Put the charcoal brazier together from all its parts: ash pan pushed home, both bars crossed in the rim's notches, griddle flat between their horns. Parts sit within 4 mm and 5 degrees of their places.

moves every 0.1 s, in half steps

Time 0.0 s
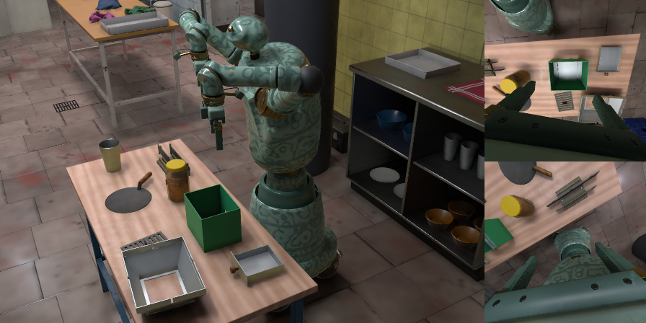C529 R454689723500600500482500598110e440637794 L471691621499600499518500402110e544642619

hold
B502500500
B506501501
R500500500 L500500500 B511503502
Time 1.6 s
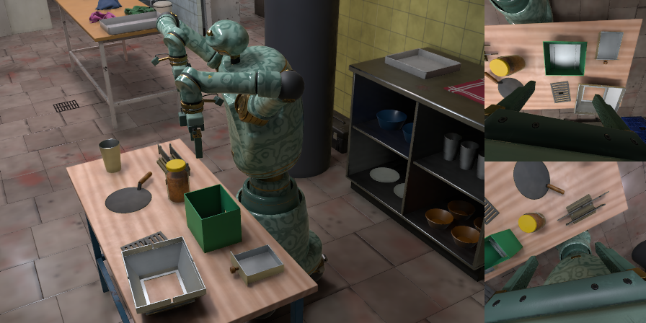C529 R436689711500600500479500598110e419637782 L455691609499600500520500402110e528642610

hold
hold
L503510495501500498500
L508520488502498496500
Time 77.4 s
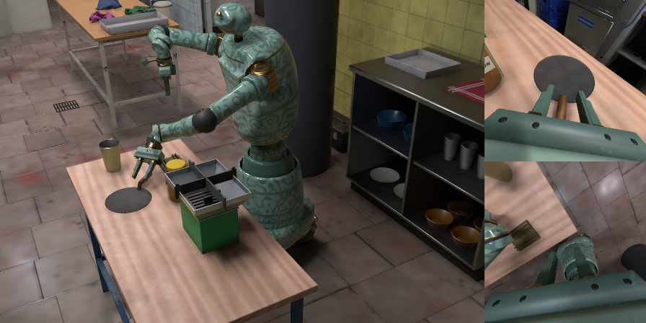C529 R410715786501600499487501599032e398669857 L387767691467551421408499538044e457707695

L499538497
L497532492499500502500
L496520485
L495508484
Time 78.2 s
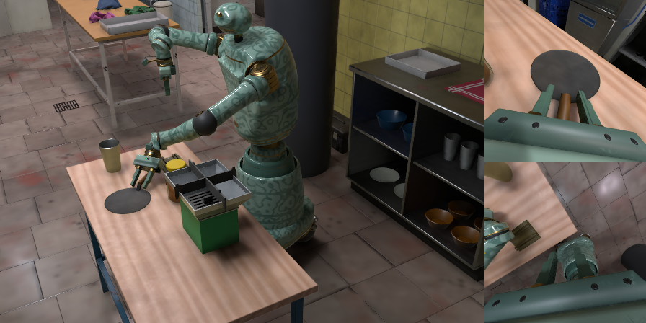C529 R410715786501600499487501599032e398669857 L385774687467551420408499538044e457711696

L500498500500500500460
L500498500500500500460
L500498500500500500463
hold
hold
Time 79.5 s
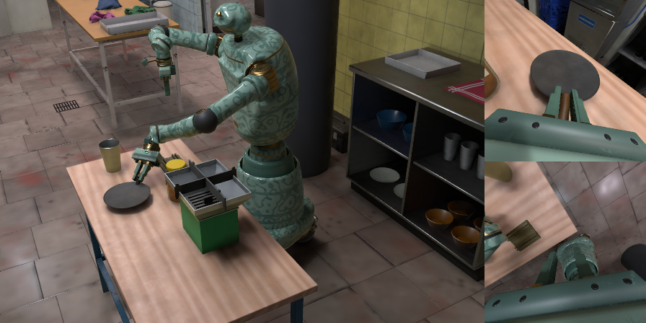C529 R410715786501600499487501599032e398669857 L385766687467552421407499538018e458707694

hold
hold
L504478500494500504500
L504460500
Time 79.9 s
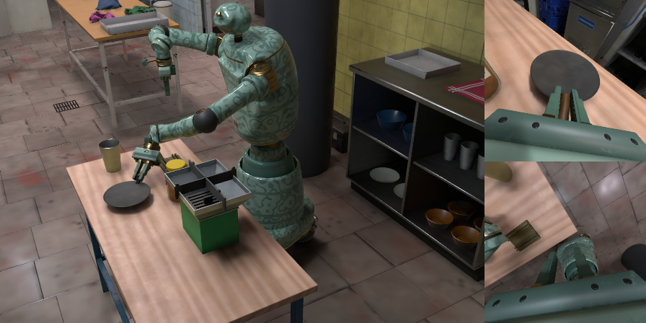C529 R410715786501600499487501599032e398669857 L386764687467551421407499538018e458707693

L508440497
L512426495e510462476
L520408488e516452468
L526396484495500502500e525448463
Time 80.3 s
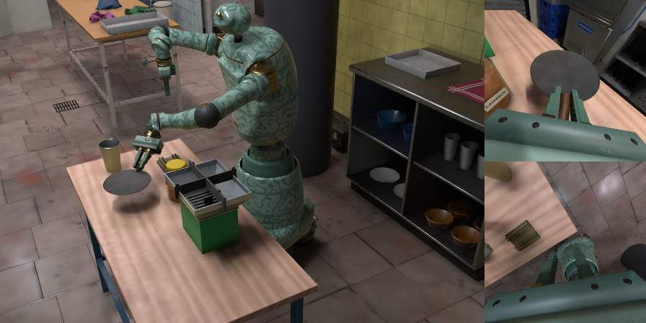C529 R410715786501600499487501599032e398669857 L388751686467551421407499538018e461699688

L533392479
L538394474495498502500
L545398469
L551402465
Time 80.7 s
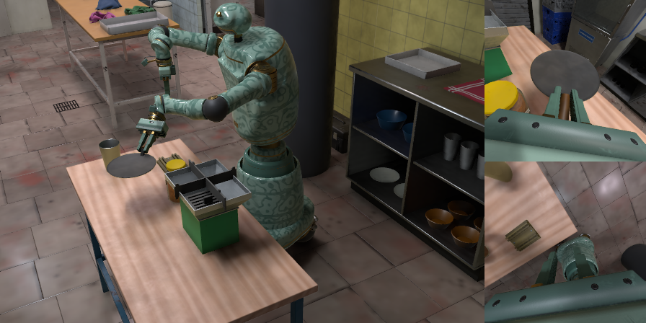C529 R410715786501600499487501599032e398669857 L397728680468551420407500537018e469689680

L560408461496498503500
L565414456
L572424451
L578434448495498502500
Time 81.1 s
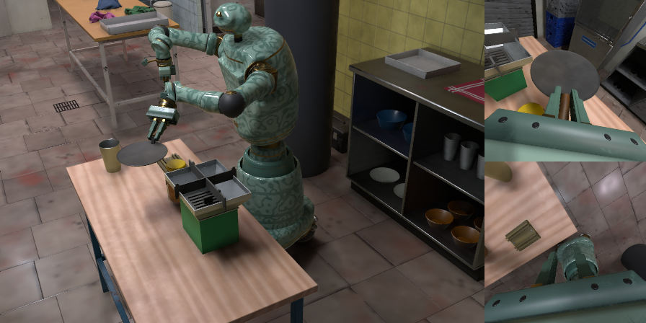C529 R410715786501600499487501599032e398669857 L411712670468551420407499536018e484681671

L584446444495496502500
L585454442
L589464440496496503500
L590470438
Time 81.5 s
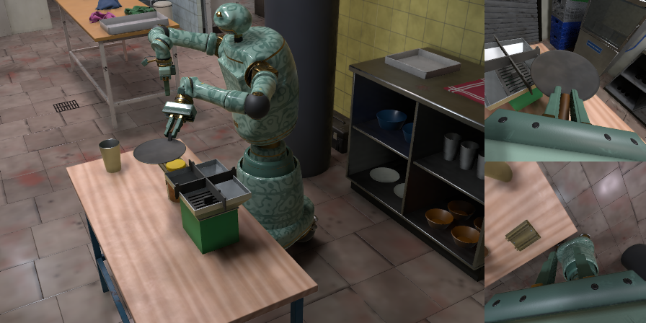C529 R410715786501600499487501599032e398669857 L430704657470551419406499534018e506681665

L592480439495494502500
L592486439
L592494439
L592498439496494503500
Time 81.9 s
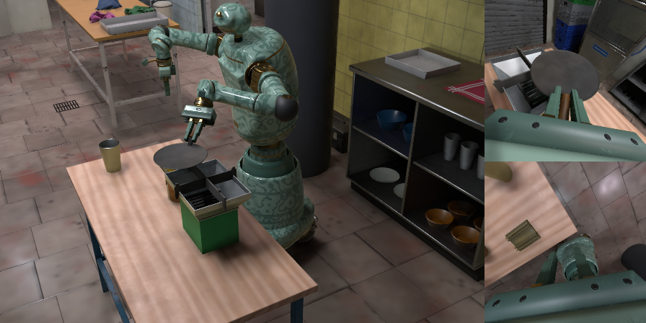C529 R410715786501600499487501599032e398669857 L449703643471550419406499533018e530684666

L587502443
L577506449496494500500
L563512460e565518526
L548514471e549520523
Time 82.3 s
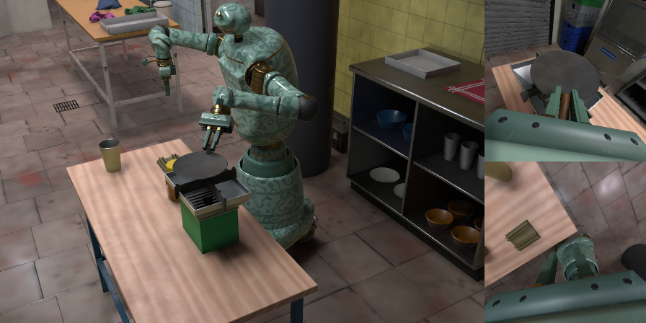C529 R410715786501600499487501599032e398669857 L464706633473550418405499530018e549688672

L530514481496498503500
L518510491
L507506499
hold
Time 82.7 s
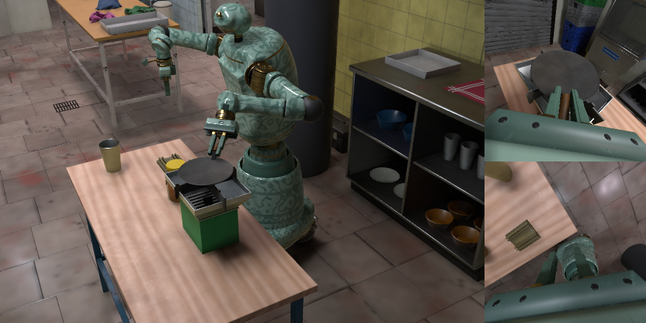C529 R410715786501600499487501599032e398669857 L467709630474550417404498530018e554690674

hold
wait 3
L503490504
L502490505495500502500
hold
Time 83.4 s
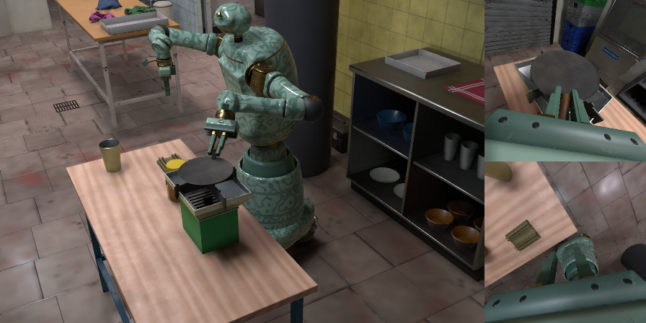C529 R410715786501600499487501599032e398669857 L467709631474550417404498529018e554690674

hold
hold
L499500502496500500500
L499508502
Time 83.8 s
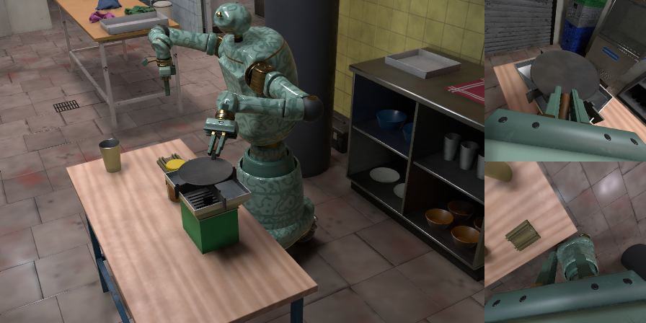C529 R410715786501600499487501599032e398669857 L467710631474550417404499530018e553690674

L501516503
L504520502
L502516501
L502508501
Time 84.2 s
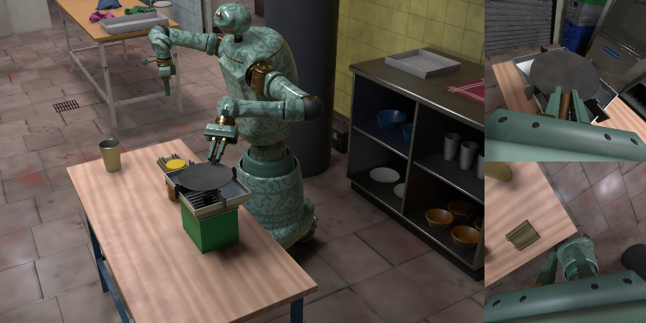C529 R410715786501600499487501599032e398669857 L467714631474549417405499530018e554689674

L501500503
hold
hold
L501496503
L501498503500500500522
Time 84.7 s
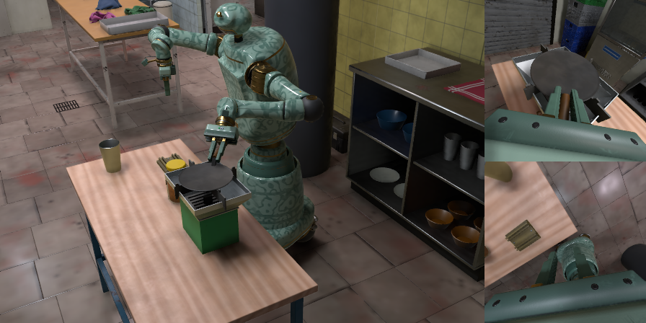C529 R410715786501600499487501599032e398669857 L467715631474549417404499530018e554689674

hold
hold
hold
hold
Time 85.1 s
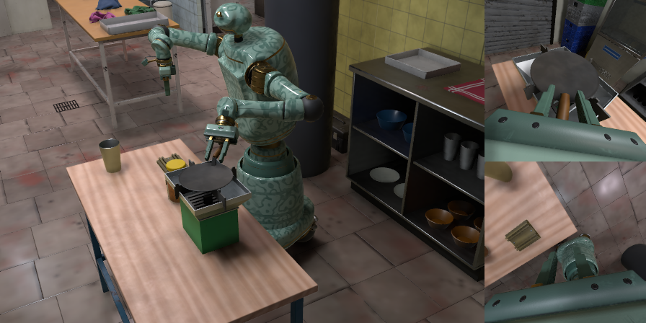C529 R410715786501600499487501599032e398669857 L467715631474549417404499530040e554689674

L504490506
L504480513
L507468521
L511458523
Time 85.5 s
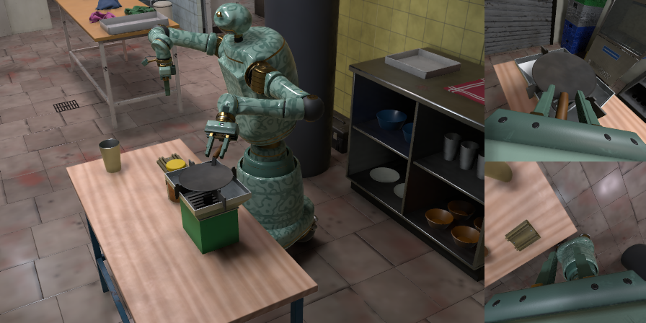C529 R410715786501600499487501599032e398669857 L467712633474549417404499530040e554689675

L514456507
L518456487e511510505
L532458458
L547462438
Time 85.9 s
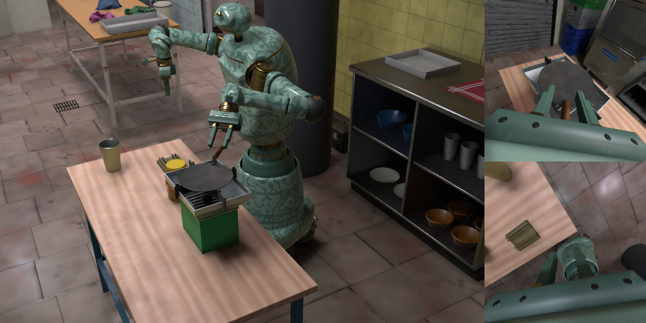C529 R410715786501600499487501599032e398669857 L471703632474549417405499530040e557691676

L558470426
L560472421e533518523
L558476424e524520519
L554478433e515512514
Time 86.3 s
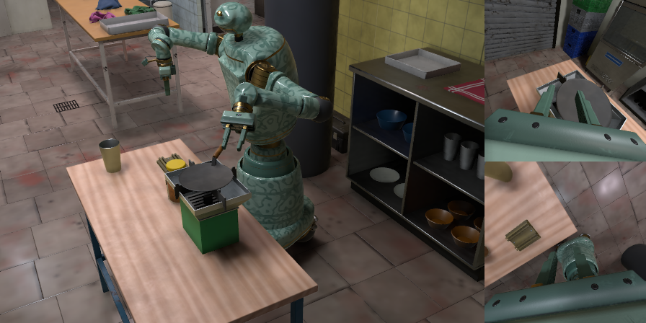C529 R410715786501600499487501599032e398668857 L484696614474550417404499530040e563694681

L543482446e510508507
L533484456
L524486470
L516492481500500500500
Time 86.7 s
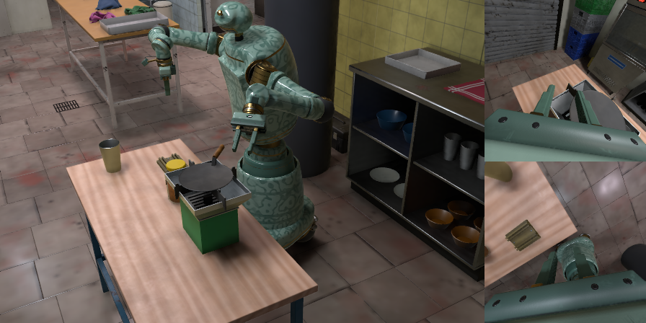C529 R410715786501600499487501599032e398668857 L492693604474550417404499530040e565695682

L506494492
hold
hold
hold
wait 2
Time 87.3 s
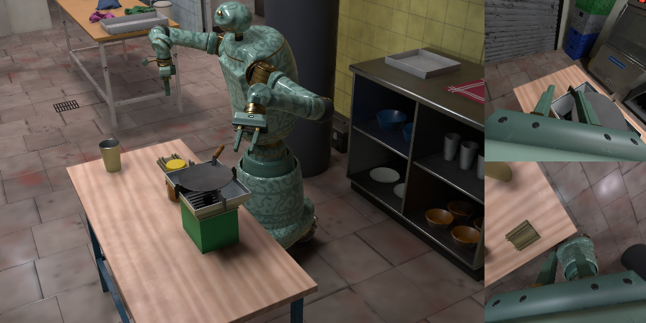C529 R410715786501600499487501599032e398668857 L493692603474550417404499530040e565694682

L500500500
L500502500
hold
hold
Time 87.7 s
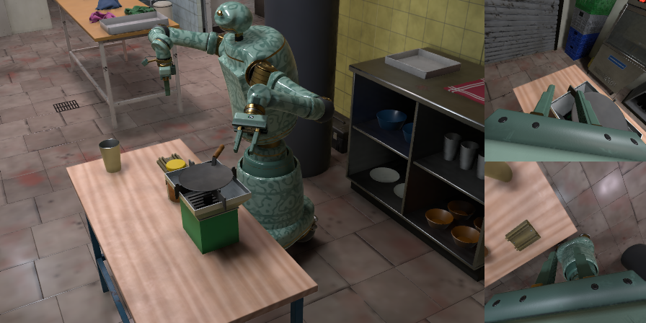C529 R410715786501600499487501599032e398668857 L493693603474550417404499530040e565694682

L502498501
hold
hold
hold
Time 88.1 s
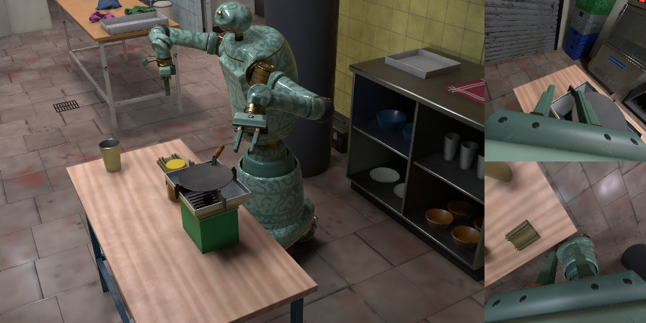C529 R410715786501600499487501599032e398668857 L493693603474550417404499530040e565694682

hold
hold
hold
hold
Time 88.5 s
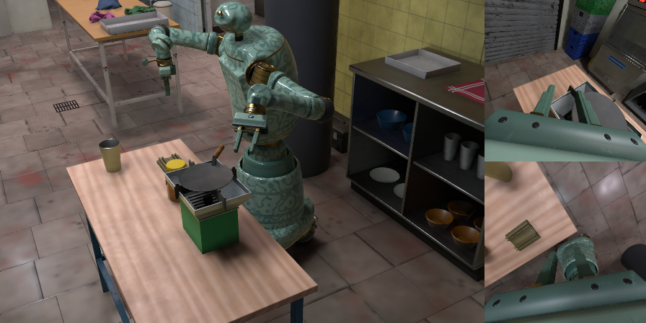C529 R410715786501600499487501599032e398668857 L493693603474550417404499530040e565695682

done
